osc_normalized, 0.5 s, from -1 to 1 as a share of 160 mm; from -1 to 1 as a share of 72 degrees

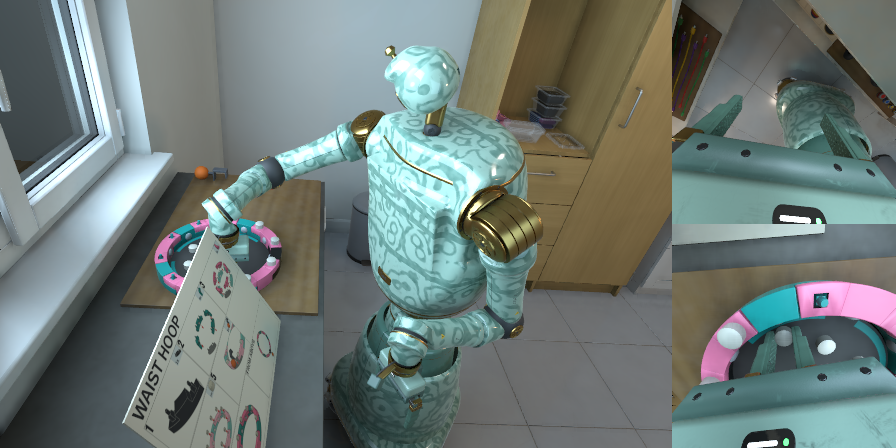R 524 -159 813, 0 0 -100, 96 -27 0, 23. L 254 237 690, 0 0 -100, 0 -100 0, 110. Base. Camera 697 665 1533, -42 -73 -54, -89 45 8

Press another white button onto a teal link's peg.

[0.086, 0.043, 0.311, 0.000, 0.000, 0.000, 1.00, 0.000, 0.000, 0.000, 0.000, 0.000, 0.000, -1.00, 0.000, 0.000, 0.000]
